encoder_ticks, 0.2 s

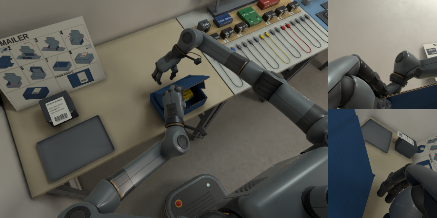R joints 63 21 -40 36 -90 75 112, 653 -9 952, -10 3 -100, 14 99 1, 42, tips 17 17 123, 26 76 124, 6 76 125, -13 40 66. L joints 62 74 -94 130 -45 -51 149, 511 20 1085, 54 -60 -58, -74 -2 -67, 0, tips 17 -38 123, 24 -51 124, 6 -51 124, -14 -43 57. Torso joints 700. Base. Camera 213 315 1791, 34 -26 -90, -49 -87 7
2767,2285,1593,2453,1024,2900,3321,42,17,17,123,26,76,124,6,76,125,-13,40,66,2749,2886,980,3532,1541,1465,3747,0,17,-38,123,24,-51,124,6,-51,124,-14,-43,57,700,0,0,2048

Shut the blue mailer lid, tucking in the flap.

2742,2298,1588,2503,1021,2895,3339,42,17,17,123,26,76,124,6,76,125,-13,40,66,2749,2884,980,3529,1542,1466,3748,0,22,-70,106,23,-34,116,6,-34,114,-13,-43,56,700,0,0,2048
